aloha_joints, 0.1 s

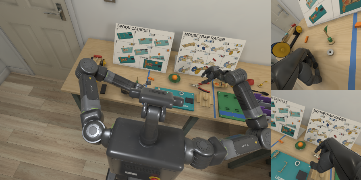R joints 74 67 -45 107 83 -73 44, 517 -280 208, 0 41 -91, 100 0 0, 19, tips 15 23 124, 15 71 126, 6 43 74, -10 41 66, -22 40 59. L joints 108 28 -123 118 60 -88 140, 454 160 -4, 0 0 -100, -72 -70 0, 14, tips 17 -27 106, 17 -67 108, 6 -44 74, -10 -40 66, -21 -39 60. Torso joints 217. Base. Camera -185 18 1023, 55 9 -83, 19 -98 2
[1.886, 0.485, -2.146, 2.053, 1.043, -1.537, 2.436, 0.14, 0.017, -0.027, 0.106, 0.017, -0.067, 0.108, 0.006, -0.044, 0.074, -0.010, -0.040, 0.066, -0.021, -0.039, 0.060, 1.293, 1.164, -0.778, 1.871, 1.443, -1.275, 0.771, 0.20, 0.015, 0.023, 0.124, 0.015, 0.071, 0.126, 0.006, 0.043, 0.074, -0.010, 0.041, 0.066, -0.022, 0.040, 0.059, 0.217, 0.000, 0.000, 0.000]

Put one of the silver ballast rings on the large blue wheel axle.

[1.885, 0.485, -2.146, 2.052, 1.044, -1.536, 2.435, 0.02, 0.017, -0.034, 0.106, 0.018, -0.059, 0.108, 0.006, -0.043, 0.074, -0.010, -0.040, 0.066, -0.021, -0.039, 0.060, 1.293, 1.164, -0.778, 1.871, 1.443, -1.275, 0.771, 0.20, 0.015, 0.023, 0.124, 0.015, 0.071, 0.126, 0.006, 0.043, 0.073, -0.010, 0.041, 0.066, -0.021, 0.040, 0.058, 0.217, 0.000, 0.000, 0.000]
